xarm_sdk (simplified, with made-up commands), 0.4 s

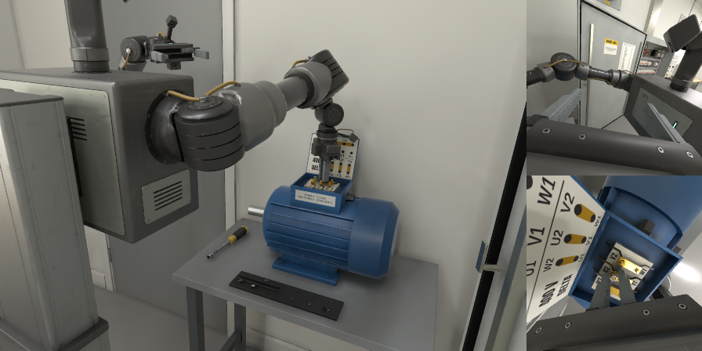R 677 -238 302, 0 0 -100, -68 -73 0, 15. L 370 61 673, -46 -89 -7, -88 46 -6, 110. Base. Camera -394 -632 701, 81 47 -33, 51 -86 2
right.set_servo_cartesian([677.2, -238.1, 302.2, 179.9, 0.2, -43.1])
right.set_gripper_position(119)
left.set_servo_cartesian([369.8, 60.8, 672.8, -138.8, -84.7, -158.8])
left.set_gripper_position(850)
base.move(0.0, 0.0, 0.0)

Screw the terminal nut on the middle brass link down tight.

right.set_servo_cartesian([677.5, -238.6, 302.5, 180.1, 0.2, 7.5])
left.set_servo_cartesian([369.6, 60.8, 673.0, -138.8, -84.7, -158.8])
